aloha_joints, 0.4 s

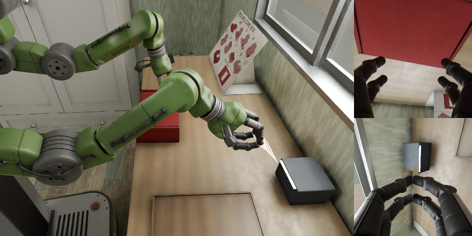R joints -3 4 46 72 148 86 -16, 714 -194 209, 76 -8 -64, -64 8 -77, 0, tips 18 -6 146, 18 6 145, -18 5 145, -18 -7 146. L joints -4 -16 81 51 45 -129 -40, 553 165 149, 24 0 -97, 0 100 0, 94, tips 18 55 147, 18 -55 147, -18 -55 146, -18 55 146. Torso joints 645. Base. Camera 427 -578 646, 16 75 -65, 98 -21 0
[-0.077, -0.273, 1.408, 0.897, 0.788, -2.246, -0.697, 0.75, 0.018, 0.055, 0.147, 0.018, -0.055, 0.147, -0.018, -0.055, 0.146, -0.018, 0.055, 0.146, -0.054, 0.067, 0.797, 1.263, 2.578, 1.495, -0.280, 0.00, 0.018, -0.006, 0.146, 0.018, 0.006, 0.145, -0.018, 0.005, 0.145, -0.018, -0.007, 0.146, 0.645, 0.000, 0.000, 0.000]

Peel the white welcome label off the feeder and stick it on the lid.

[-0.077, -0.271, 1.407, 0.897, 0.787, -2.244, -0.698, 0.75, 0.018, 0.055, 0.147, 0.018, -0.055, 0.147, -0.018, -0.056, 0.146, -0.018, 0.056, 0.146, -0.221, -0.208, 0.891, 1.505, 2.443, 1.607, -0.237, 0.00, 0.018, 0.003, 0.142, 0.018, -0.004, 0.140, -0.018, -0.004, 0.141, -0.018, 0.005, 0.140, 0.645, 0.000, 0.000, 0.000]
